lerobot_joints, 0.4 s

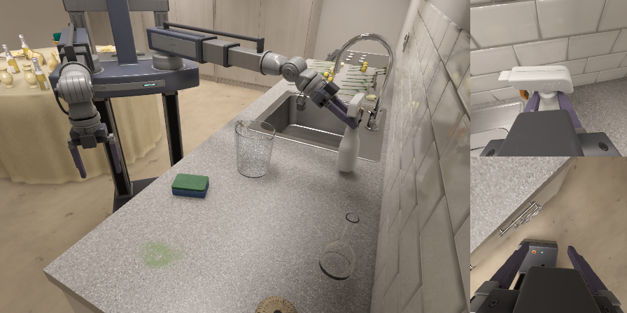R joints -8 66 100 0 -90 8, 611 -89 53, 0 0 -100, 0 -100 0, 80. L joints 32 97 122 -11 -29 12, 737 632 175, 69 54 -48, 62 -78 0, 32. Torso joints 712. Camera 1315 77 519, -79 26 -55, 30 95 2
{"right_j1.pos": -8.2, "right_j2.pos": 65.8, "right_j3.pos": 100.4, "right_j4.pos": 0.0, "right_j5.pos": -90.0, "right_j6.pos": 8.2, "right_grip.pos": 100, "left_j1.pos": 32.3, "left_j2.pos": 96.5, "left_j3.pos": 122.2, "left_j4.pos": -10.9, "left_j5.pos": -29.5, "left_j6.pos": 12.3, "left_grip.pos": 41, "t1.pos": 712.0}

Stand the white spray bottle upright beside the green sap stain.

{"right_j1.pos": -8.1, "right_j2.pos": 65.7, "right_j3.pos": 100.2, "right_j4.pos": 0.0, "right_j5.pos": -90.0, "right_j6.pos": 8.1, "right_grip.pos": 100, "left_j1.pos": 28.2, "left_j2.pos": 83.5, "left_j3.pos": 108.7, "left_j4.pos": -8.2, "left_j5.pos": -28.8, "left_j6.pos": 9.4, "left_grip.pos": 31, "t1.pos": 712.1}
